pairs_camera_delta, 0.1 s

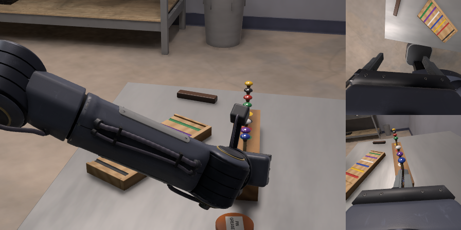R 123 78 1010, 27 -3 96, 96 12 -26, 4. L -131 -301 1253, 1 89 45, -14 45 -88, 110. Camera 607, -1 -89 -45

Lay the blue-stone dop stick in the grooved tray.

R: position x=+0 y=-23 z=-11 rotation rx=+0.0 ry=-0.1 rz=+0.0 grip=-4 | L: position x=+0 y=+0 z=+0 rotation rx=+0.0 ry=+0.0 rz=-0.1
